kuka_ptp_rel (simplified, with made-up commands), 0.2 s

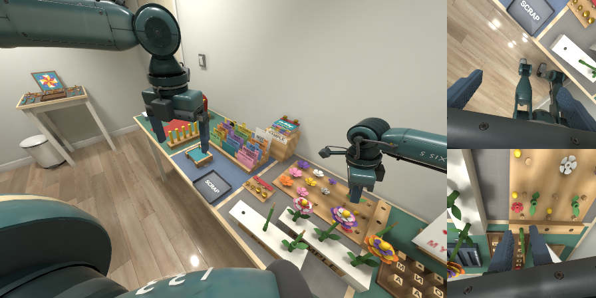R joints 97 38 -105 89 -92 95 152, 498 -253 161, -7 -29 -95, 98 -20 -1, 24. L joints -29 130 51 119 126 -85 54, 353 222 341, 0 0 -100, 0 -100 0, 110. Torso joints 430. Base. Camera 110 29 550, 74 27 -62, 34 -94 0

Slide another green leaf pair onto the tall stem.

R: PTP_REL {A1 -4.28, A2 -1.93, A3 -2.07, A4 -7.91, A5 -2.16, A6 -1.85, A7 1.29}
